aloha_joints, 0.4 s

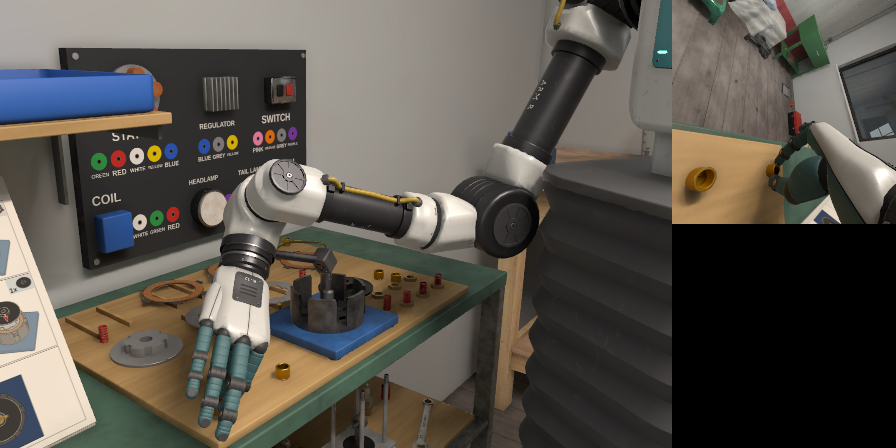R joints 22 1 85 39 -81 -92, 547 -133 35, 42 1 -91, 7 100 4, 53, tips 18 31 125, 22 59 126, 4 139 114, -16 134 108, -35 118 91. Torso joints 437. Base. Camera 650 473 405, -36 -89 -27, -93 37 1
[0.379, 0.021, 1.487, 0.682, -1.408, -1.597, 0.55, 0.018, 0.031, 0.125, 0.022, 0.059, 0.126, 0.004, 0.139, 0.114, -0.016, 0.134, 0.108, -0.035, 0.118, 0.091, 0.437, 0.000, 0.000, 0.000]

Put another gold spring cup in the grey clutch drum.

[0.372, 0.024, 1.521, 0.679, -1.425, -1.573, 0.39, 0.019, 0.035, 0.124, 0.020, 0.054, 0.124, 0.004, 0.139, 0.114, -0.016, 0.134, 0.108, -0.034, 0.118, 0.091, 0.437, 0.000, 0.000, 0.000]
